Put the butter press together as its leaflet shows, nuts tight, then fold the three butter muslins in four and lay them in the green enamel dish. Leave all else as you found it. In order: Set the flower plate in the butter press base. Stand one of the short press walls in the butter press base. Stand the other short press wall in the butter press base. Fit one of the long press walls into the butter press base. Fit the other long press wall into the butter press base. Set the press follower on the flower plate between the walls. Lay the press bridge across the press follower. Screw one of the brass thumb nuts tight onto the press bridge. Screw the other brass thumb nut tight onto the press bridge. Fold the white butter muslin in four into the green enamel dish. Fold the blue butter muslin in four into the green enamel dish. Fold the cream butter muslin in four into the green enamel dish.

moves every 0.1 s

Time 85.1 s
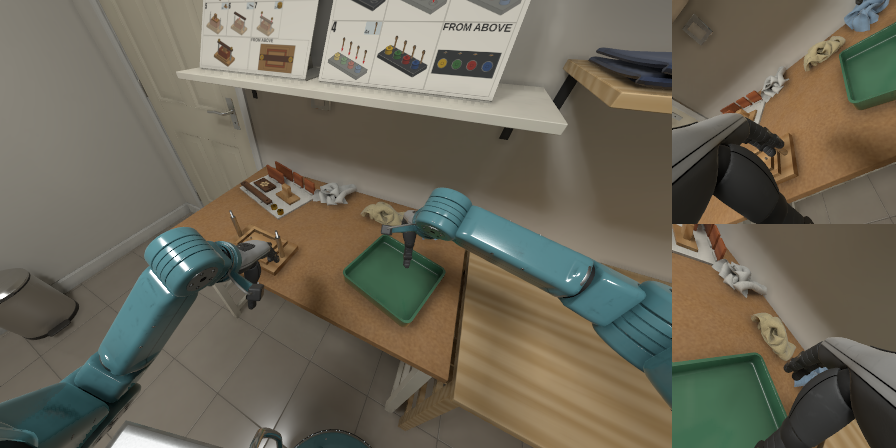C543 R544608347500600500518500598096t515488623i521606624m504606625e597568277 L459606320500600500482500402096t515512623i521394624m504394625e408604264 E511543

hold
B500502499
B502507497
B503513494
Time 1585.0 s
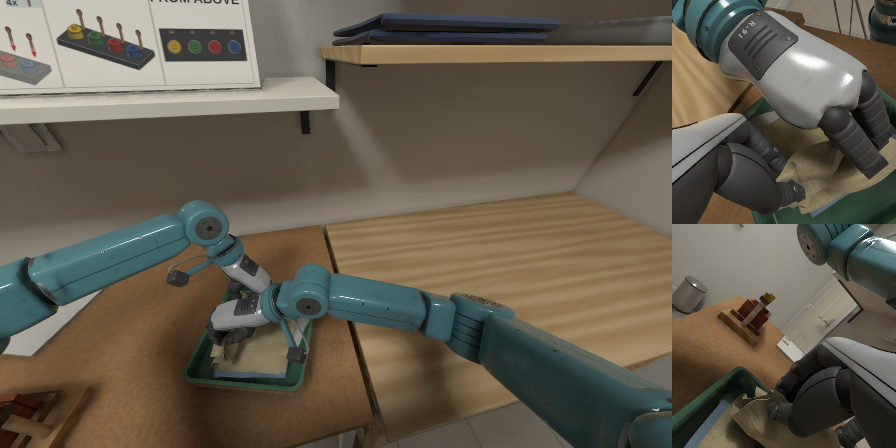C538 R446613303459591499409459498000t515542622i521557625m505554625e557589297 L448614323462592499408462498000t516466625i521452625m503454625e397555273 E488538

R509507499500500502500 L508506499e505499505
R508507499 L509506499500500502500
R508506500500500502500 L509506500
R509506500 L508506500500500502500
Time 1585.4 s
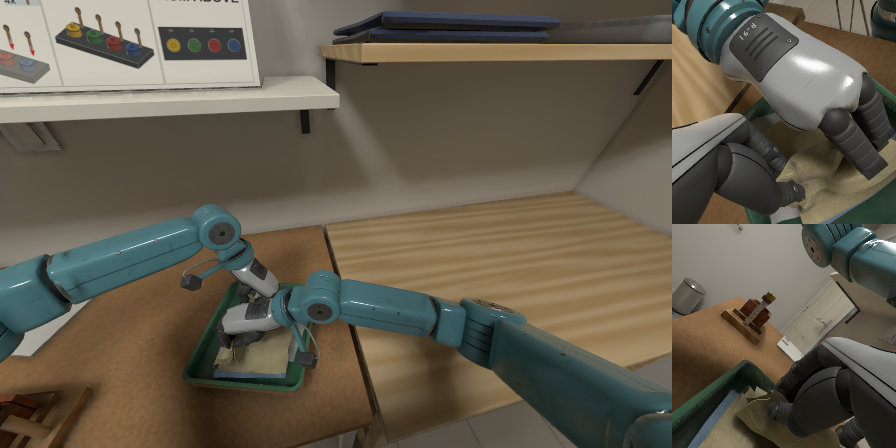C538 R449616302456590499410456498000t515542622i521557625m505554625e562591295 L452616322460591499409460498000t516465625i521452625m503454625e400555275 E488538

R509506499500500502500 L508506499500500502500
R509506500500500502500 L509506499500500502500
R508505499500500502500 L508506499500500502500
R507505500 L507505500
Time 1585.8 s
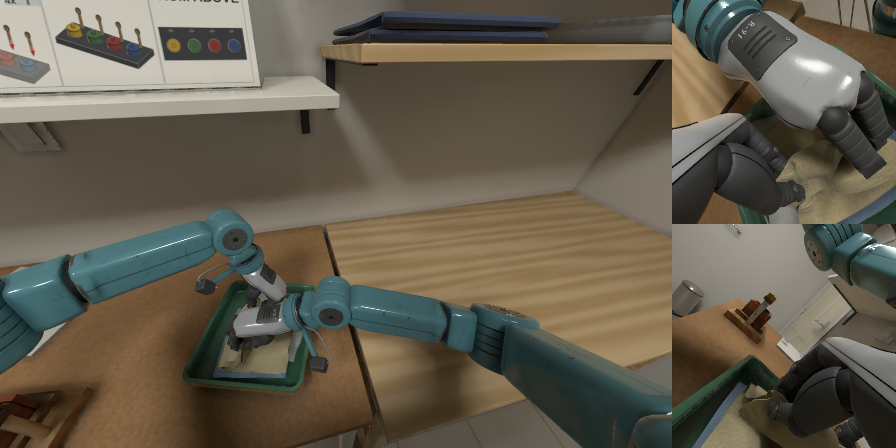C538 R453618302454589499411454498000t515542622i521557625m505554625e566592294 L455618322457590499410457498000t516465625i521452625m503454625e403556277 E488538

R505504500500500501500 L505503500500500501500
R504503500500500501500 L504502500
hold
L501501500
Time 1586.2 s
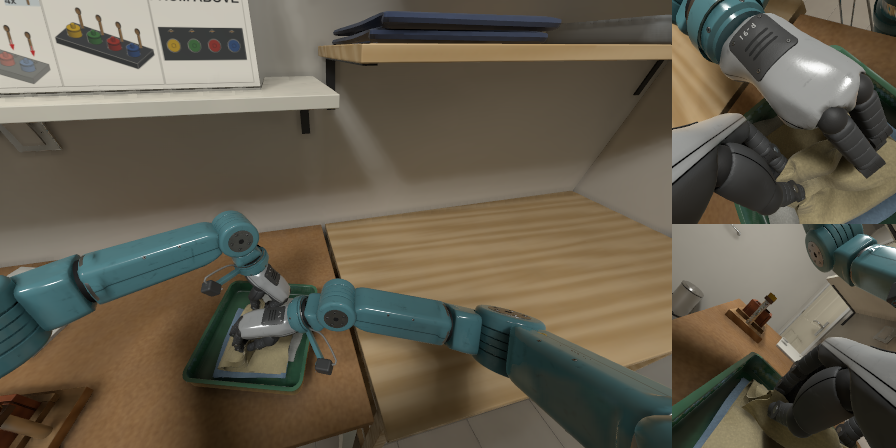C538 R454619302453588499412453498000t515542622i521557625m505554625e569593293 L456619322456590499410456498000t516465625i521452625m503454625e404556277 E488538

hold
hold
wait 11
Rt503520491i499483493m500493497 Lt502470487i497517491m502507495
Rt501504498i500497498m499504500 Lt500487495i500498500m501494499
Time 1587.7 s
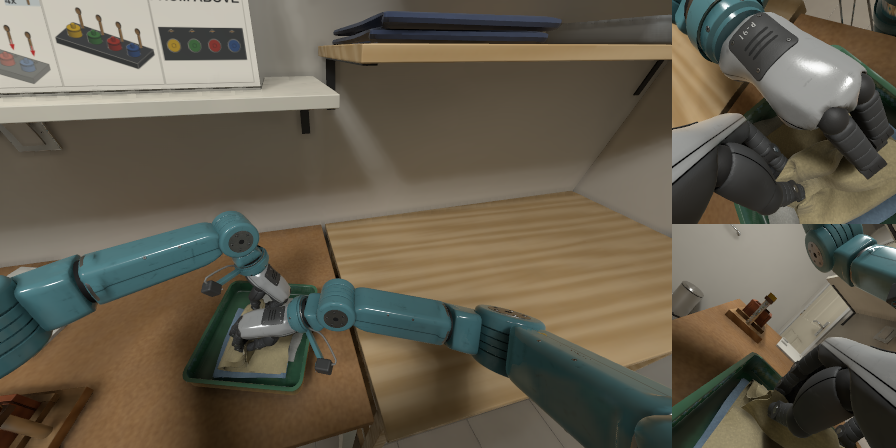C538 R454619302453588499412453498000t515542622i520557625m505554625e568593293 L456619322456590499410456498000t516465625i522452625m505452625e404556277 E488538

Rt500482502i501515501m499516501 Lt499509500i500481501m500480501
Rt500473502i501518500m500522500 Lt498519500i500475500m499470502
Rt500473501i501522500m500517500 Lt499523501i499478500m499477500
Rt500485500i500512500m500512500 Lt500513500i499486499m500488499
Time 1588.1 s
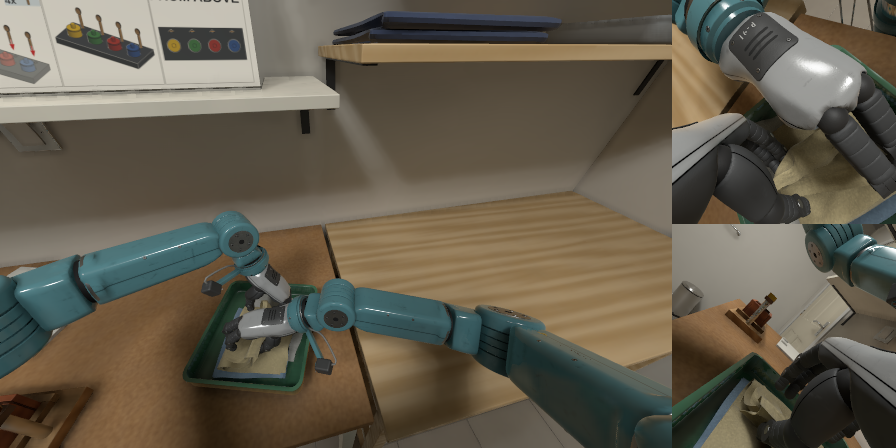C538 R454619302453588499412453498044t515517624i521576625m504575625e568593293 L456619322456590499410456498041t515481625i521427626m504424626e404556277 E488538

Rt500495500 Lt500504500i499494500m500498499
Rm500503500 Li500498500
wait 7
R500499500 L500499500
R500499500500500499500 L500499500500500499500
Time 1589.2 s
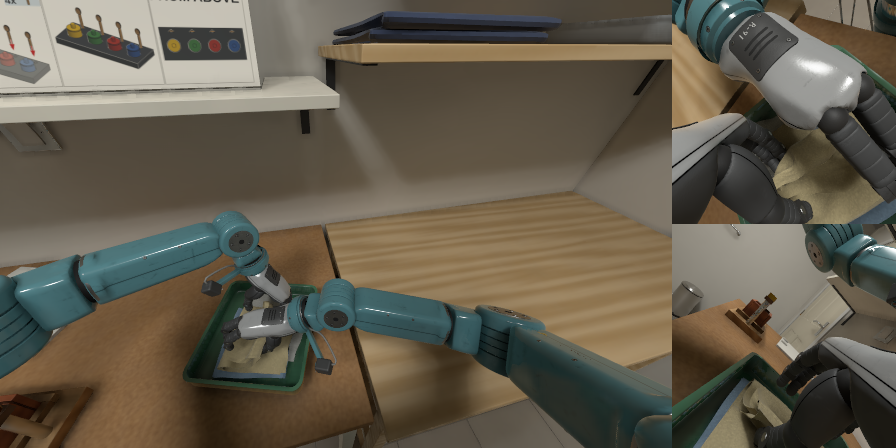C538 R454619302453588499412453498050t515514624i521580626m504579625e568592293 L456619322456590499410456498044t515483625i521424625m504424625e404556277 E488538

R501498500500500498500 L501498500
R501497499500500497500 L501498500500500498500
R501497500 L501497500500500498500
R501498500500500498500 L501498500500500498500
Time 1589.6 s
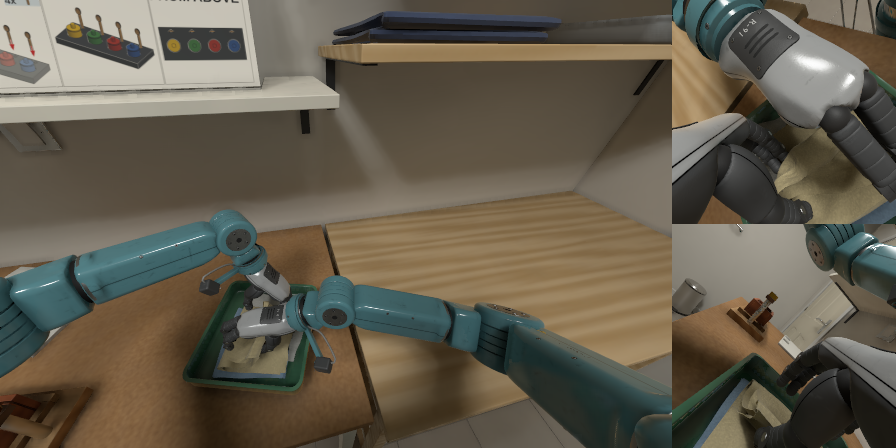C538 R455618302456590499410456498050t515514624i521580626m504579625e568592294 L457618322458591499409458498044t515483625i521424625m504424625e404556277 E488538

R501498500500500497500 L501498500500500498500
R501497500 L501498499500500498500
R501497499500500498500 L501498499500500498500
R501498499500500498500 L501498500
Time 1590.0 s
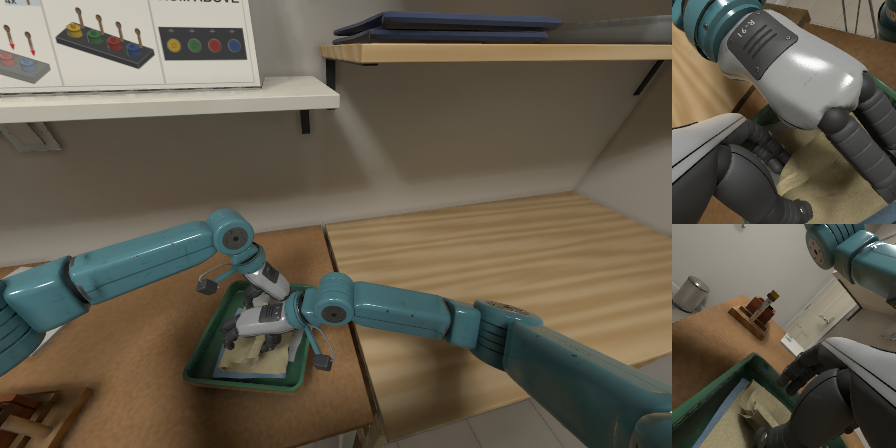C538 R455617302459591499409459498050t515514624i521580626m504579625e568591295 L457617322461592499408461498044t515483625i521424625m504424625e403556276 E488538

R501498500500500498500 L501499500500500499500
L500499500
hold
hold
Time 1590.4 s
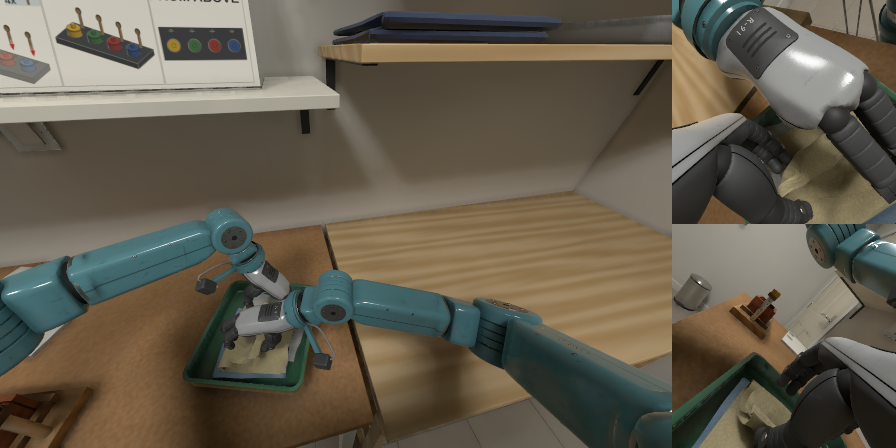C538 R455617302460592499408460498050t515514624i521580626m504579625e567590295 L458617322462592499408462498044t515483625i521424625m504424625e403556276 E488538

hold
hold
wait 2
R500497499500499499500 L500498501500500498500
R501494499500499498500 L500496502500500496500
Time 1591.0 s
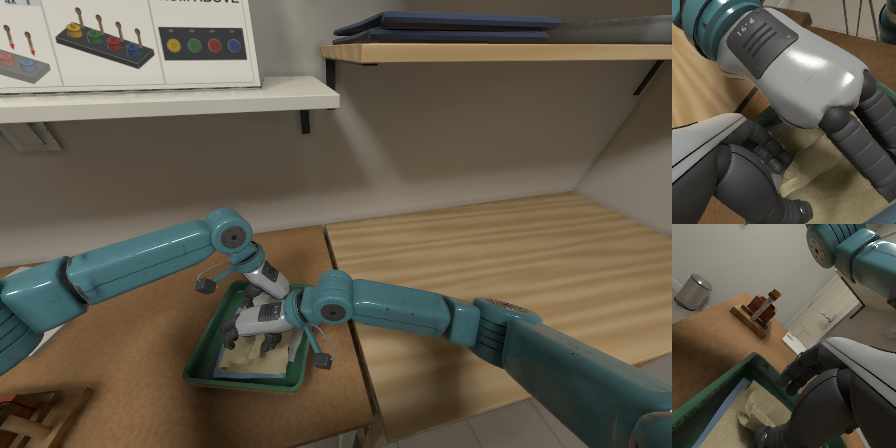C538 R455616301461592499408461497050t515514624i521580626m504579625e567590296 L458616322463593499407463498044t515483625i521424625m504424625e402556276 E488538

R502491498500499498500 L499493502500500493500
R503489497500499497500 L498492502500500491500
R504487495499499497500 L498492503501500489500
R504486494499500496500 L497495504501500488500
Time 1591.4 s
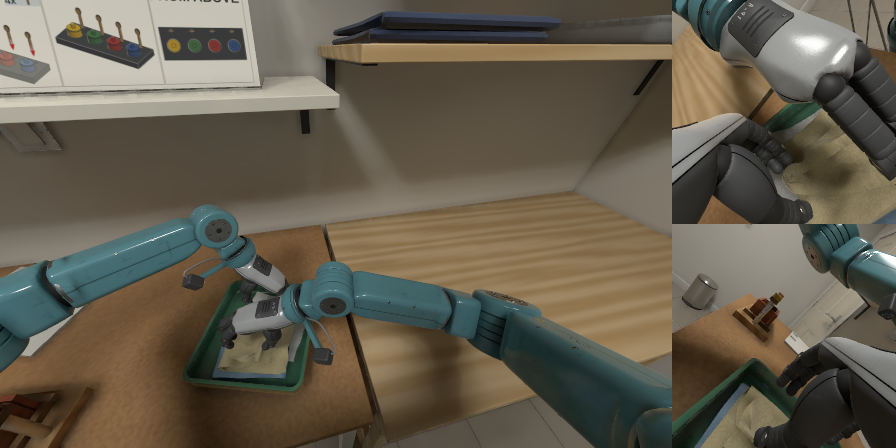C538 R457612300465593498407465496050t515514624i521580626m504579625e567588298 L457614323475597499403475497044t515483625i521424625m504424625e399558274 E488538

R504488494500502496500 L496497503500500487500
R504490493500503496500 L496499503500500487500
R505492491500504496500 L495500502500500488500
R506492491500504496500 L495500502500500488500
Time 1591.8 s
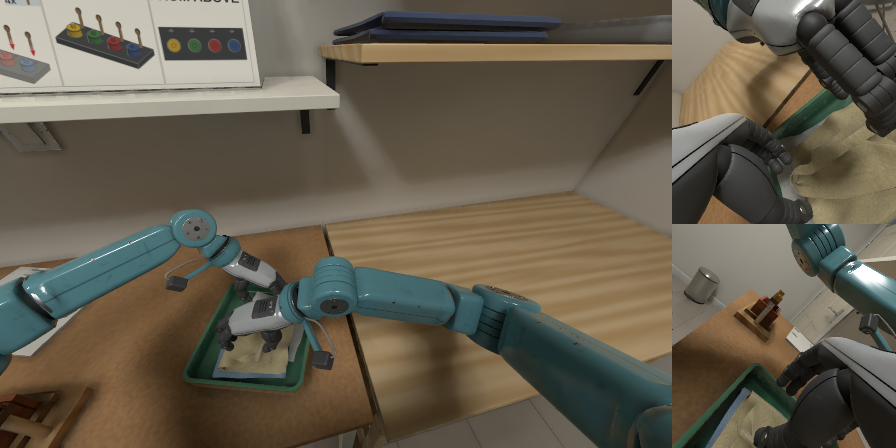C538 R459607297470595500405470500050t515514624i521580626m504579625e566586299 L456613324493600500400493497044t515483625i521424625m504424625e395562269 E488538

R507493491500505496500 L495500502501500487500
R507493491500505496500 L495501502501500487500
R508493490499505496500 L496501501500500487500e496508492
R510493490499506496500 L496502501500500488500
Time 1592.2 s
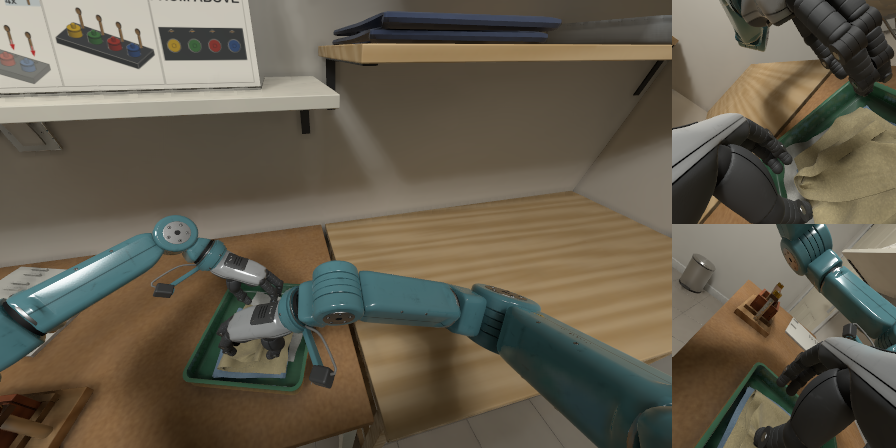C538 R463604293476597501403476507050t515514624i521580626m504579625e566586299 L455613325513599500401513497044t515483625i521424625m504424625e392566265 E488538

R512493490500508495500 L497504501500500488500
R514493490500508495500 L498506501500500488500
R515493491499508495500 L498506501500500488500
R514494492499507495500e501495504 L499506500500500490500
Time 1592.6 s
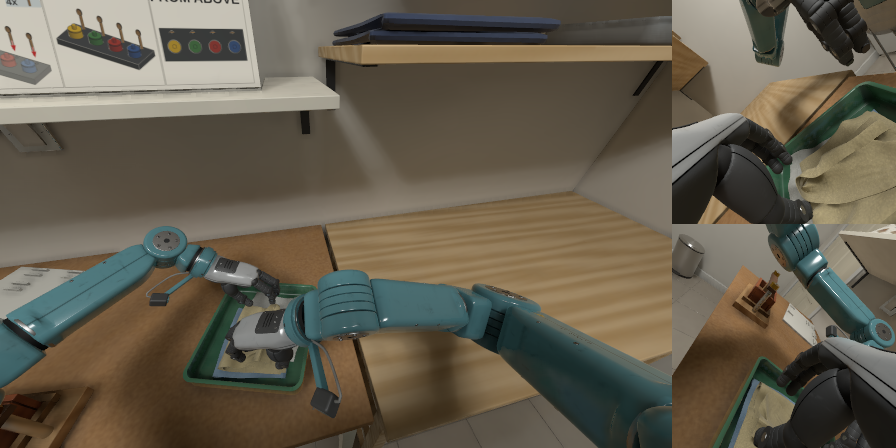C538 R469602289483598503403483519050t515514624i521580626m504579625e566586299 L455615326530595501405530497044t515483625i521424625m504424625e393571263 E488538

R511495494499505496500e500495504 L500506500501500493500
R508497496499503498500 L500504500501500495500
R505499498500502499500 L499502501500500497500
L500501500
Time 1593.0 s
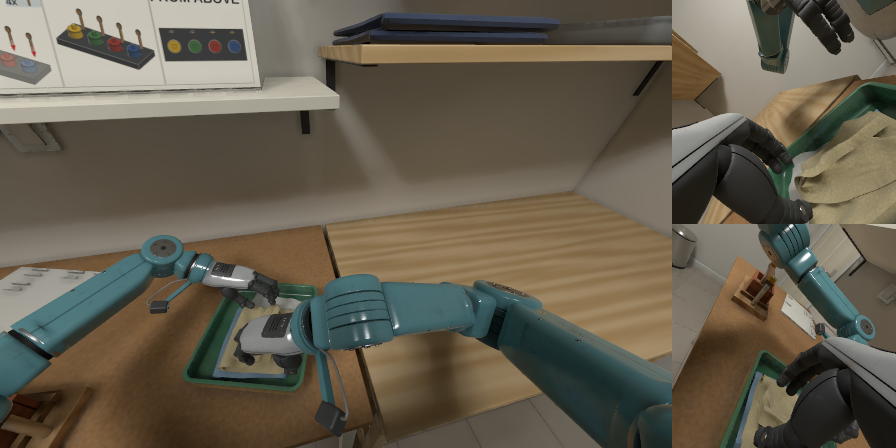C538 R472600287486599503404486524050t515514624i521580626m504579625e566585300 L455617326538592501408538498044t515483625i521424625m504424625e393574261 E488538

hold
hold
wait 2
L501500499t500505500i500495500m500495500
L502500499500500501500t500510500i500489500m500489500
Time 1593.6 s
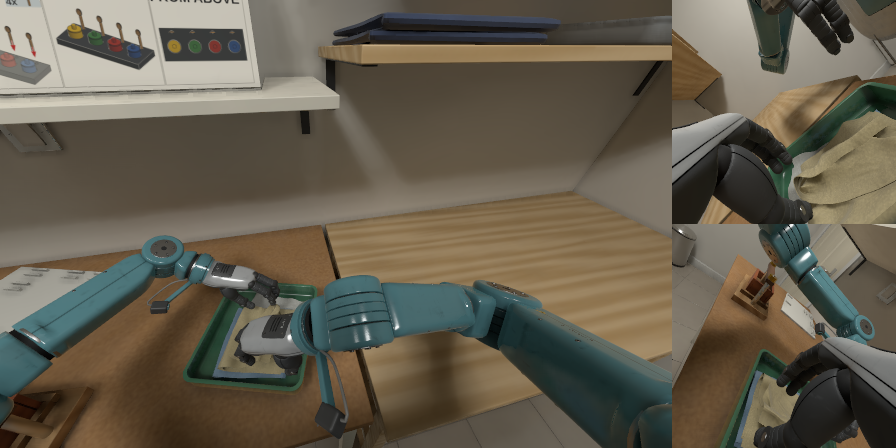C538 R472600287487599503404486525050t515514624i521580626m504579625e566585300 L455617326538593501408538498046t515484625i521423625m504423626e393574261 E488538

L503502498500500502500t500511500i500489500m500488500
L504502497500500502500
L504502497i500497500
L504503497500500502500
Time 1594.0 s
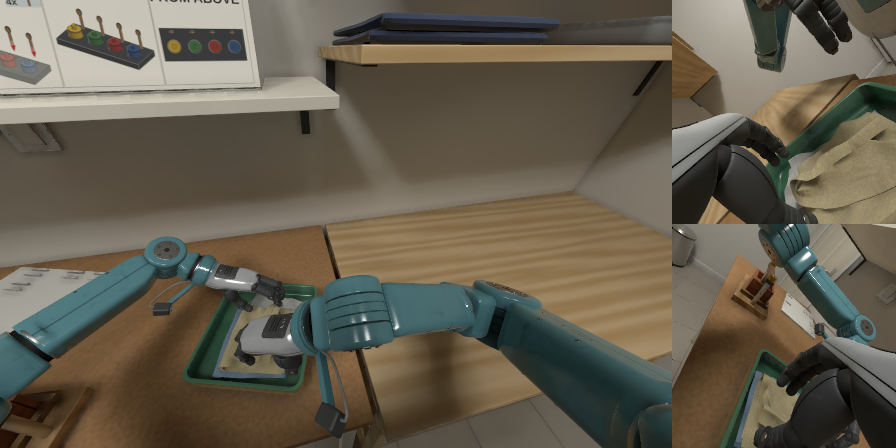C538 R472600287487599503404486524050t515514624i521580626m504579625e566585300 L456618325536593501407536498067t515494625i521412625m504411626e393574261 E488538

L504504497
L503503497500500501500
L502504497
L501504498
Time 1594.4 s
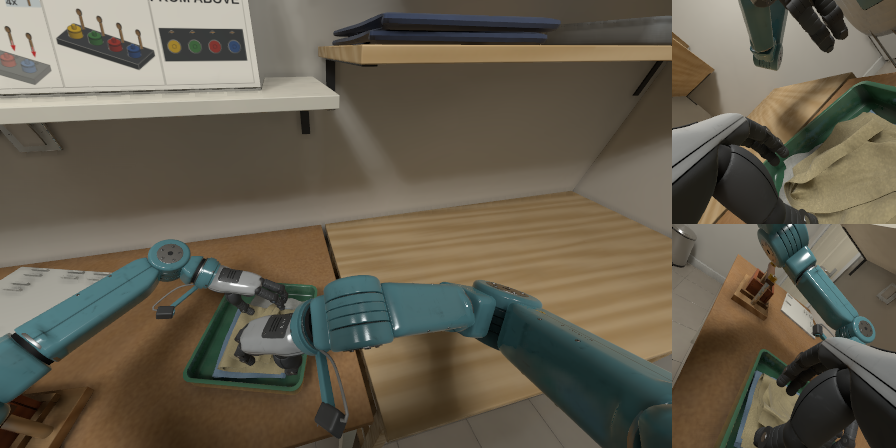C538 R472600287487599503404486524050t515514624i521580626m504579625e566585300 L458619323534594501406534498068t515495625i521412626m504411625e393575261 E488538

L501504498
L501503499
hold
L500501500
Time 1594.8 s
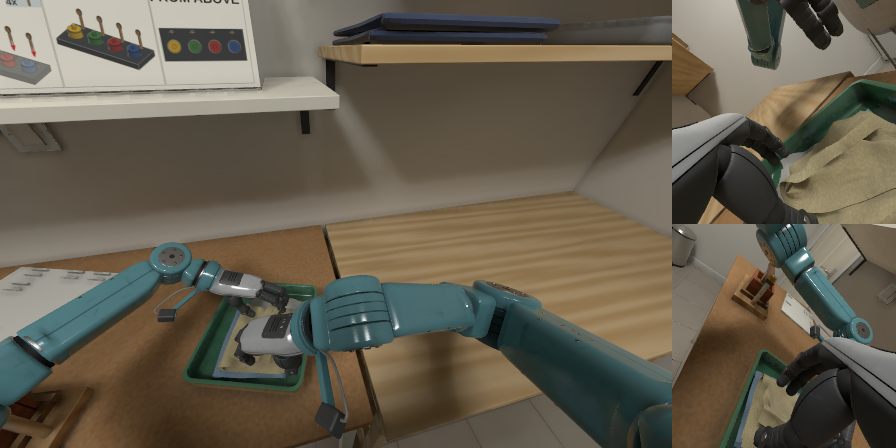C538 R472600287487599503404486524050t515514624i521580626m504579625e566585300 L458621323534594501406534498068t515495625i521412626m504411625e393576260 E488538

hold
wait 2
L501500499
L502501499
L502502499
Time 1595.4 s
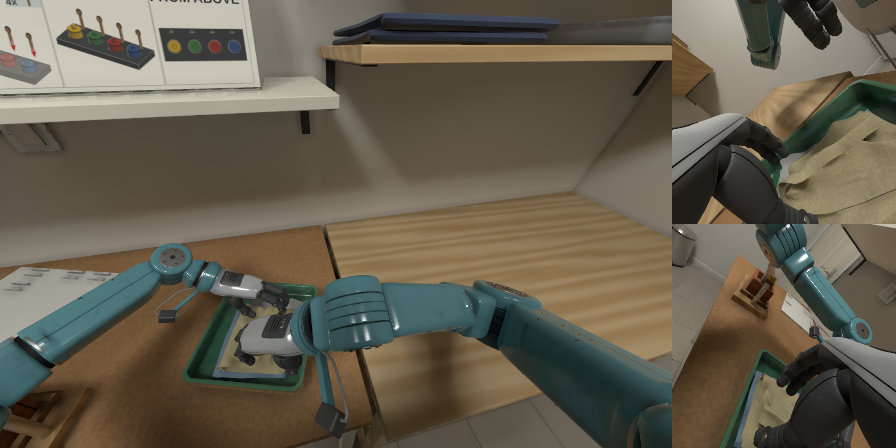C538 R472600287487599503404486524050t515514624i521580626m504579625e566585300 L458621323534594501406534498068t515495625i521412626m504411625e393576260 E488538

L503502499
L505501499
L505500499
L505500499
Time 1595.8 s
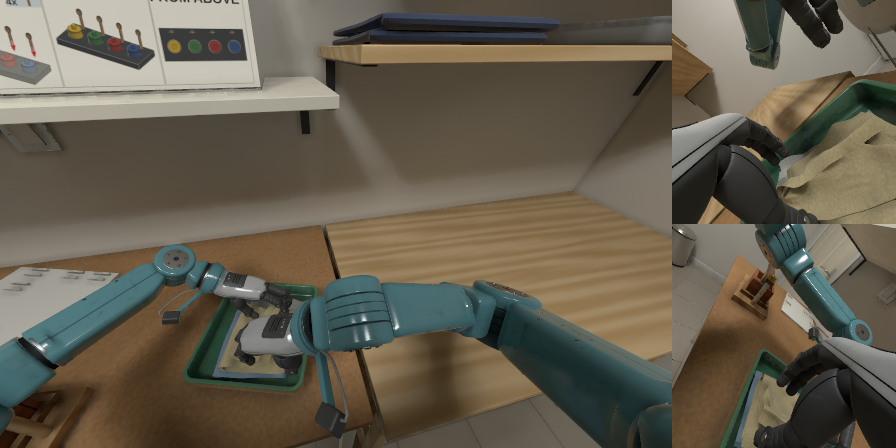C538 R472600287487599503404486524050t515514624i521580626m504579625e566585300 L460621322534594501406534498068t515495625i521412626m504411625e393576260 E488538

L505500499
L506499499
L505499499
L505499499
